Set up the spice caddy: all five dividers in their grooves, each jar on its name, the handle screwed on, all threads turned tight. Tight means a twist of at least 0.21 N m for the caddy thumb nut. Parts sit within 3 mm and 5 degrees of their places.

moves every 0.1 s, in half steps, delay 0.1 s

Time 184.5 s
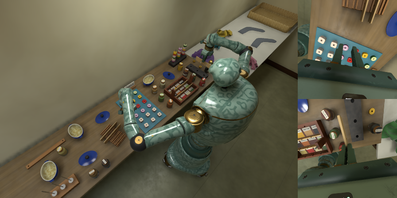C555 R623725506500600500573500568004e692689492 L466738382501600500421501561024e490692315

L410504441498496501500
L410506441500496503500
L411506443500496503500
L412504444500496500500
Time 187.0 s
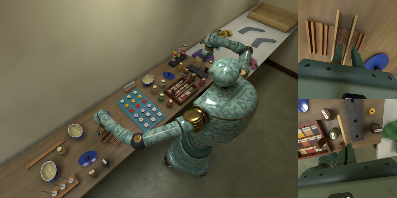C555 R623725506500600500573500568004e692689492 L430764361500600500417500556024e489702320

hold
hold
L502492499
L500464500
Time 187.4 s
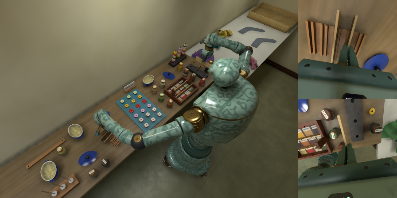C555 R623725506500600500573500568004e692689492 L430764361500600500417500556004e489702320

L500432500
L501408502
L505398503500502500500
L526408517500510500500
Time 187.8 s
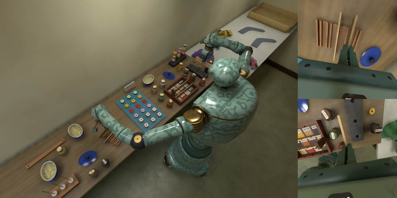C555 R623725506500600500573500568004e692689492 L430748362499600501418499557004e489698319

L550426534499518498500e503468488
L571454548499526498500e504480486
L584478558500532497500
L591492560500534497500
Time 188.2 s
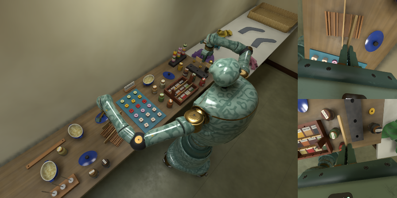C555 R623725506500600500573500568004e692689492 L442734370499600500428499569004e489692317

L591494560500534497500
L591494560500534497500
L591492560500534497500
L591492560500534497500
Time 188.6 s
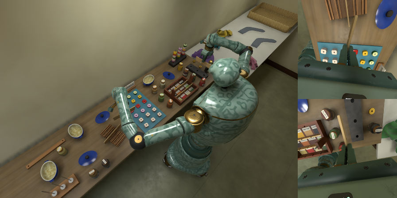C555 R623725506500600500573500568004e692689492 L464732385499600500450499587004e489692319

L592494562500534497500
L592494562500534497500
L591492560500534497500
L591492560500534497500
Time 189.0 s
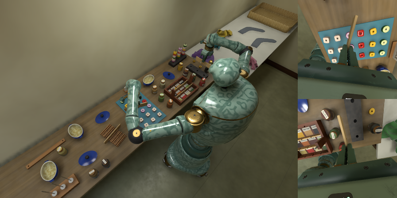C555 R623725506500600500573500568004e692689492 L481731397499600500471500596004e487693325

L590492562502534499500
L590492562502534499500
L590492559500534497500
L590492559500534497500
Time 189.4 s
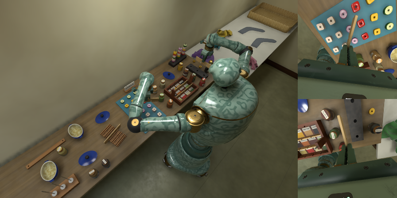C555 R623725506500600500573500568004e692689492 L503729412500600500500500600004e485692345

L588492560502534499500
L588490560502534499500
L587490558502532499500
L587492558502532499500
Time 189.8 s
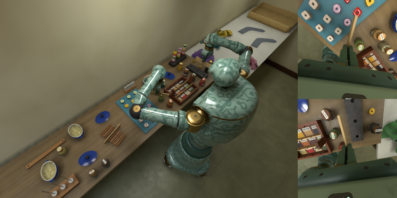C555 R623725506500600500573500568004e692689492 L520728424500600500523500597004e486690360

L587492558502534499500
L587490558500534500500e543502593
L588490560500532500500
L588492560502532499500
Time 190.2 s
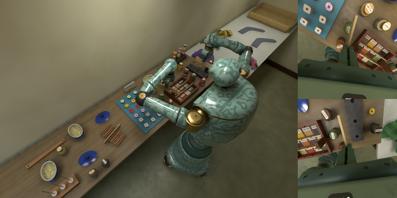C555 R623725506500600500573500568004e692689492 L539726437500600499547501588004e494689381

L587498558502534499500
L582516555502532499500
L575538550502528499500e563550560
L559564540504522499500
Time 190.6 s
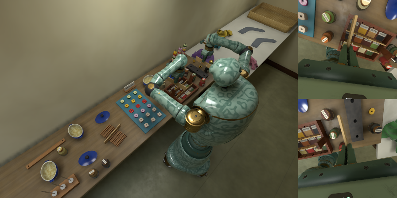C555 R623725506500600500573500568004e692689492 L558728450500600499567501574004e508690399

L540584527504516499500
L520584512
L507570502
L499540498
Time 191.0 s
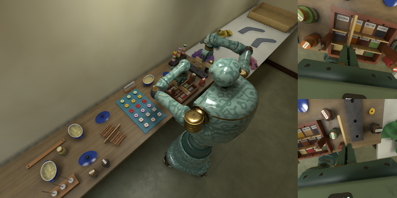C555 R623725506500600500573500568004e692689492 L565745455500600500574500567004e517706405

L499514498500500500500
hold
hold
L499498498
hold
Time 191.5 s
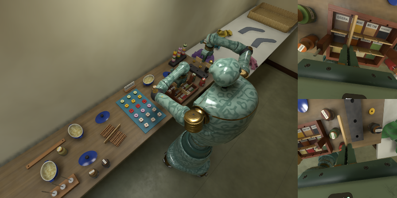C555 R623725506500600500573500568004e692689492 L565749455500600500574500567004e518710404

hold
L499500498
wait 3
L502508499491500495500
L501518502483500491500
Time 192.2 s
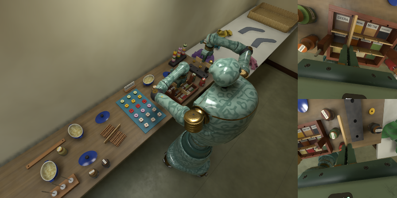C555 R623725506500600500573500568004e692689492 L565749455500600500574500567004e518710403

L501522502485500494500
L500518500492500496500e510518500
L498510501
hold
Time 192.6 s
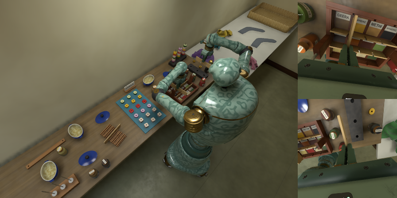C555 R623725506500600500573500568004e692689492 L565753455506599489574503567004e520714404

L497500502
L497500502
L498504501504500502500
L502506499508500507500
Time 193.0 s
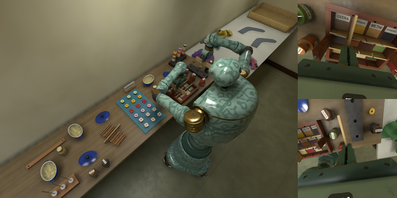C555 R623725506500600500573500568004e692689492 L564754456505599490574503567004e520714404

L502510496509500508500
L502512496509500508500
L503514498508500507500
L502516499505502503500
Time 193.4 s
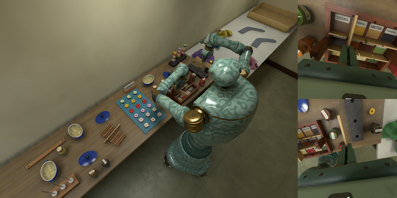C555 R623726506500600500573500568004e692689492 L565756456500600496574503567004e520716403

L500516497
L499512498501500502500
L499508498
L498504497
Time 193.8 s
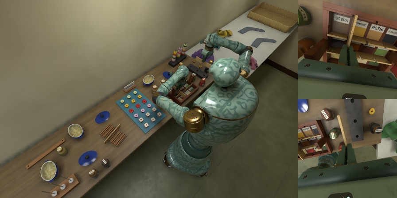C555 R623725506500600500573500568004e692689492 L565759456498600498574503567004e521719402

L496502495
L496500495
hold
L498500497
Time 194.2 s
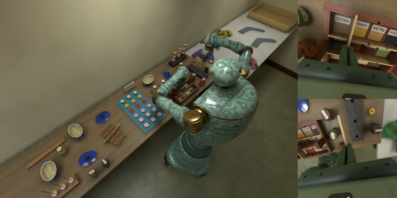C555 R623725506500600500573500568004e692689492 L564760455497600499574503567004e520719401

L496500495
L496500495
L496500495
L499502496
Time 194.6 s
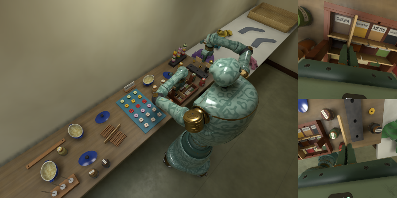C555 R623726506500600500573500568004e692689492 L564760455498600499574502567004e519719401

L503502498
L507500499
L508502501500498500500
hold
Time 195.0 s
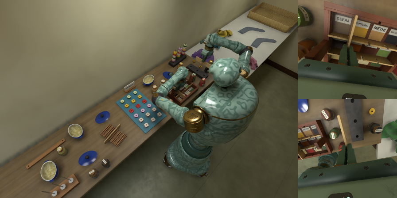C555 R623725506500600500573500568004e692689492 L564760454497600498574503567004e520719401

L506508501
L506516501
L506522501
L504524499
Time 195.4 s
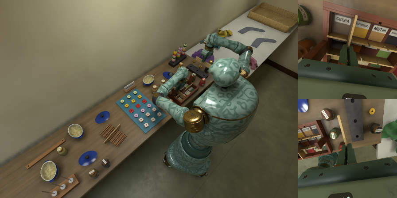C555 R622725506500600500573500568004e692689492 L564761455497600498574504567004e520720401

L504526499
hold
hold
hold
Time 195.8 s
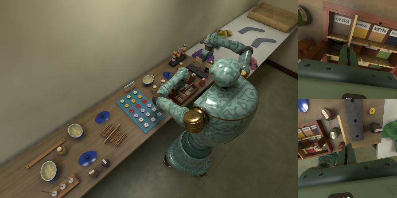C555 R623725506500600500573500568004e692689492 L564762455496600499574504567004e521720401

L504502499
L504480499e497492502
L503456500
L503442500
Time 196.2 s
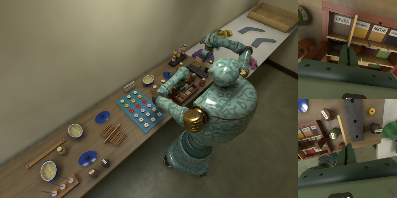C555 R623726506500600500573500568004e692689492 L565760455497600498574503567004e520720402

L504444499505500496500
L507452499508500494500
L504470499
L503486498
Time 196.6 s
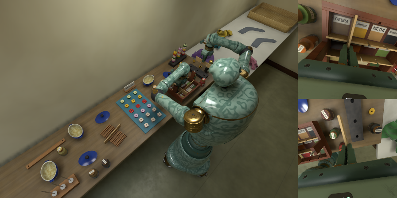C555 R623725506500600500573500568004e692689492 L565749455498600500574501568004e518712403

hold
hold
L500512500
L500528500
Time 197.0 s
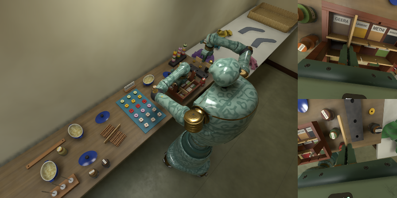C555 R623725506500600500573500568004e692689492 L565750455498600500574501568004e518712403

L500534500
L500530500e508538488
L500524500
L500516500
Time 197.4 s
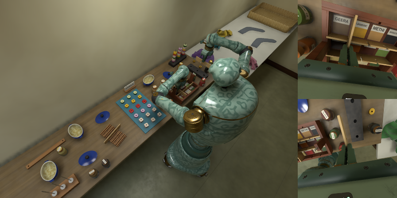C555 R623725506500600500573500568004e692689492 L565758455498600500574501568004e519718402

L500510500
L502506499500500497500
L502506499
L502506499499502498500
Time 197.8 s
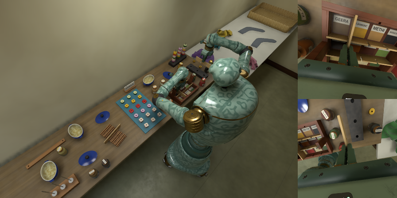C555 R623725506500600500573500568004e692689492 L565761455499600501574500568004e520721400

hold
hold
L500498500502500499512
L502496499500500497500
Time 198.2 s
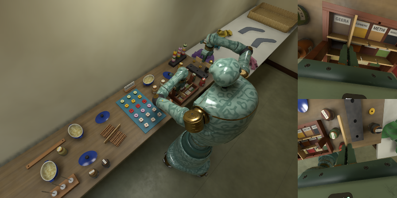C555 R623726506500600500573500568004e692689492 L565761455499600500574500567016e520722400

L512490486499500496500
L524488473496500495500
L538490457493500495500
L545494447492500493500
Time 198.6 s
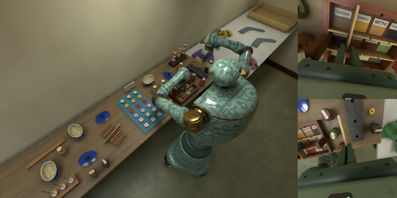C555 R623725506500600500573500568004e692689492 L570759450503600498574499567016e519720400

L541500449492500493500
L533504461493500495500e504510499
L519502479
hold
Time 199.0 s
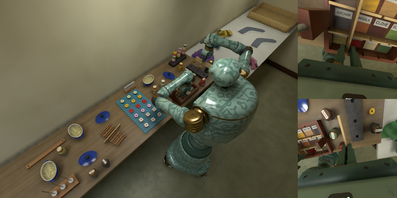C555 R623726506500600500573500568004e692689492 L577760442506600494574499567016e520721400

L500500497499500498500
hold
L500500500500500500484
L500498500
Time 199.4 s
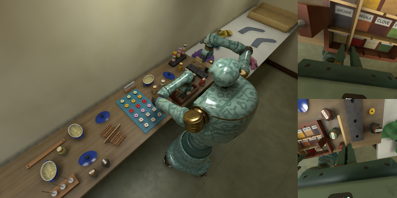C555 R623725506500600500573500568004e692689492 L577760441507600494574499567016e519721400

hold
hold
hold
L501500502501500502500
hold
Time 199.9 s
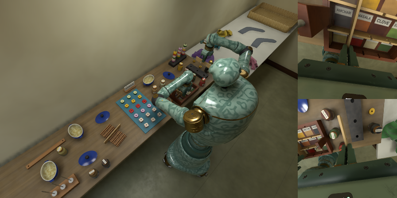C555 R623725506500600500573500568004e692689492 L577760442506600494574500567004e520721400

L501500502502498503500
hold
L500502500
L500504500503500500500
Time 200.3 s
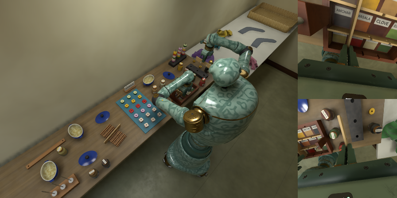C555 R623725506500600500573500568004e692689492 L577760442505600495573500568004e520721401

L500506500504500502500
L500506497
L500502497501502502500
L500500500
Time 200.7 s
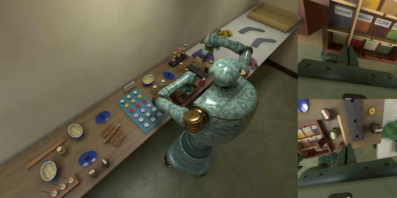C555 R623726506500600500573500568004e692689492 L577761442504600497573499568004e520722400

hold
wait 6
L502506499
L502512499
L502512499
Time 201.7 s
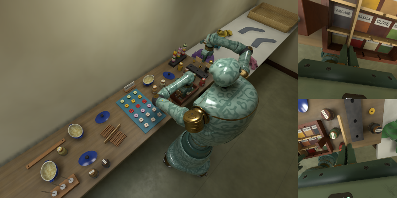C555 R623725506500600500573500568004e692689492 L577762442503600497574500568004e520723400

L502512499501500502500
L500510500
L500506500
hold
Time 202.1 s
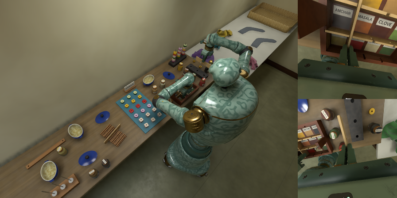C555 R623725506500600500573500568004e692689492 L577765442503600497573500568004e521724399

hold
L500502500499500498520
hold
hold
hold
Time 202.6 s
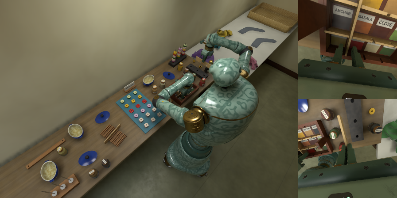C555 R623726506500600500573500568004e692689492 L577765442503600497573500568024e521724399

L500482497
L500450497
L496424498
L488408494500496500500e478424517
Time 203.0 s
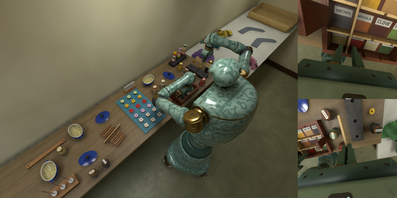C555 R623725506500600500573500568004e692689492 L577760442503600497573500568024e520720401

L472408484500490500500
L452420469498484501500
L435438457498478501500
L423456451498472501500
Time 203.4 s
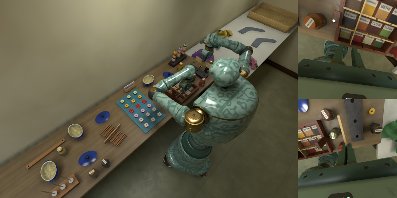C555 R623726506500600500573500568004e692689492 L570739437503600498567499574024e508700398

L415472447497468502500e433468425
L412486444497468502500e439484416
L411498443498468501500e440492405
L411504443498468501500e449498400
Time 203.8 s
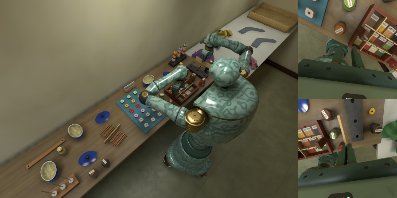C555 R623725506500600500573500568004e692689492 L554733427503600498551500586024e497695385

L410506444498468501500e459500397
L410506444497466502500e466500392
L411508443497466502500
L411506443498468501500
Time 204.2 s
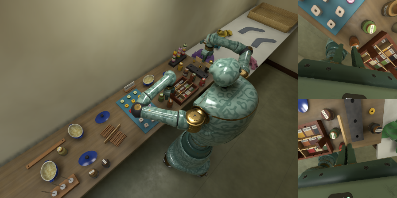C555 R623725506500600500573500568004e692689492 L534734415503600499528500596024e487695362

L411506443498468501500
L411508443500468503500
L410508444500468503500
L411506446497468502500
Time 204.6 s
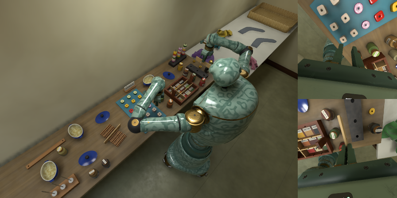C555 R623725506500600500573500568004e692689492 L515736402503600499503500600024e485695338

L412506444497468502500
L412506444500468503500
L412506444500468503500
L410506444500466503500
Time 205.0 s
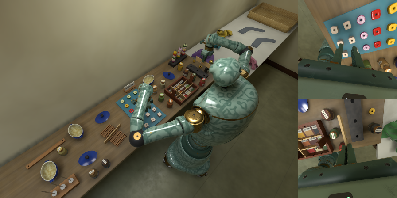C555 R623725506500600500573500568004e692689492 L495737390502600500479501598024e489694319

L411506446498468501500
L412506444498468501500
L412506444500468503500
L411506446500468503500
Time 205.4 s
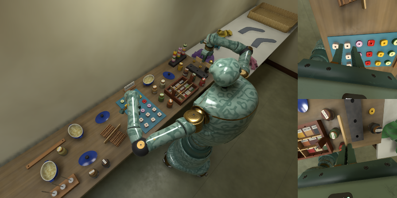C555 R623725506500600500573500568004e692689492 L473738376502600500452501588024e494692307

L411506446500468503500
L412506444500468503500
L412504444500468503500
L412504447500468503500
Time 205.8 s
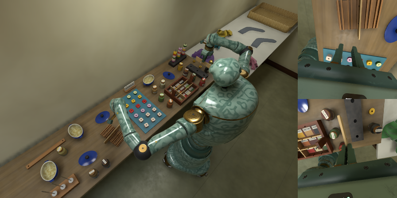C555 R623725506500600500573500568004e692689492 L456740365501600500435501576024e495691305

L419506452500470503500
L431506458498476501500
L453502473498484501500
L480500491
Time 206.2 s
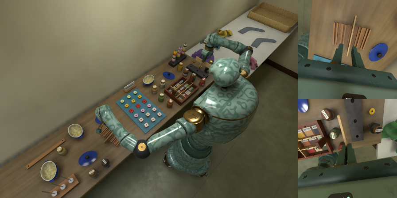C555 R623725506500600500573500568004e692689492 L438741353501600501419501558024e493693308

hold
hold
hold
hold
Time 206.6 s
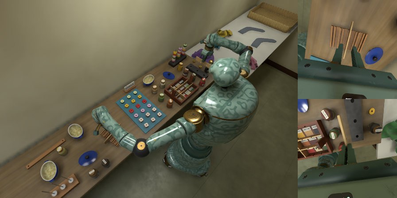C555 R623725506500600500573500568004e692689492 L436741352501600500418500557024e493693309

L503530508501498502500
L505562516
L505576516
L504576512
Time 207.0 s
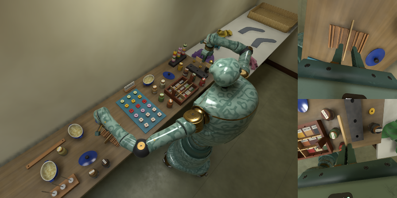C555 R623725506500600500573500568004e692689492 L437748354500600501417500556024e493694309

L503568508
L502556503
L502530499
L502508499
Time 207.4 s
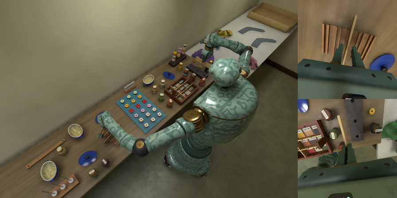C555 R623725506500600500573500568004e692689492 L437764356500600500417500556024e492699311

hold
hold
L500498500501500502476
hold
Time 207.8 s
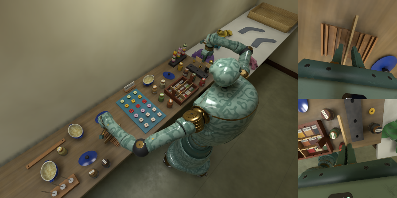C555 R623725506500600500573500568004e692689492 L437764356500600501417499556022e493699310

L500498500500500500500
hold
L500494500
L500466500
